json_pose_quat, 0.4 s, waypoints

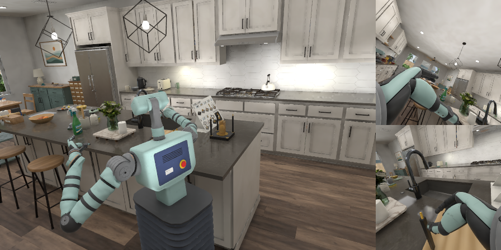R 706 -519 187, 69 39 -60, 48 -88 -1, 15, tips 13 20 104, 12 59 106, 5 36 62. L 442 246 307, 53 -84 -6, -78 -46 -42, 81, tips 13 10 103, 18 -89 104, 3 -89 105. Base. Camera -913 732 786, 67 -67 -31, -72 -69 -6
{"right": {"position": [0.706, -0.519, 0.187], "rotation": [0.116, -0.868, -0.221, -0.430], "gripper": 0.015, "thumb": [0.013, 0.020, 0.104], "index": [0.012, 0.059, 0.106], "middle": [0.005, 0.036, 0.062]}, "left": {"position": [0.442, 0.246, 0.307], "rotation": [0.195, 0.547, -0.479, 0.658], "gripper": 0.081, "thumb": [0.013, 0.010, 0.103], "index": [0.018, -0.089, 0.104], "middle": [0.003, -0.089, 0.105]}, "base": [0.000, 0.000, 0.000]}

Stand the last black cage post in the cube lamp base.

{"right": {"position": [0.723, -0.515, 0.167], "rotation": [0.111, -0.866, -0.220, -0.436], "thumb": [0.013, 0.019, 0.104], "index": [0.012, 0.058, 0.106]}, "left": {"position": [0.441, 0.246, 0.307]}}
